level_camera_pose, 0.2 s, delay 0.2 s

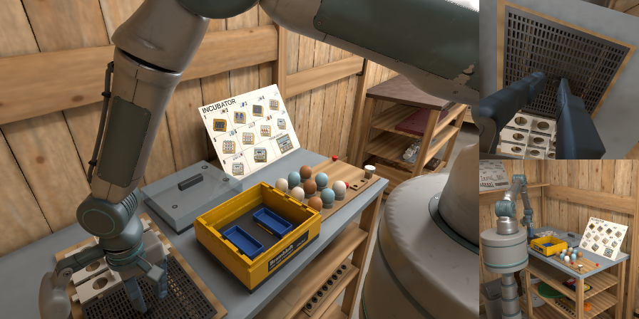R -221 523 356, 0 100 1, -78 0 -62, 25. Base. Camera 1420, -2 49 87, 100 5 0
R445631339500600501422500438025 B500500500

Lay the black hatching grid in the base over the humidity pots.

R443633339
